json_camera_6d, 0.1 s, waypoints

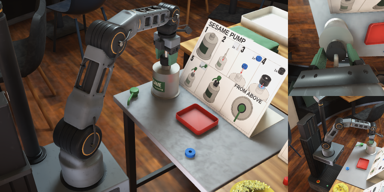R 89 -151 1404, 2 80 60, 66 44 -60, 58. Base. Camera 885, -1 -80 -60
{"arm": {"position": [0.089, -0.151, 1.404], "rotation": [0.747, -0.413, 0.521, 0.664, 0.442, -0.603], "gripper": 0.058}, "base": [0.000, 0.000, 0.000]}

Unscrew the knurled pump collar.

{"arm": {"position": [0.088, -0.150, 1.405], "rotation": [0.886, -0.294, 0.359, 0.464, 0.527, -0.713], "gripper": 0.058}, "base": [0.000, 0.000, -0.001]}
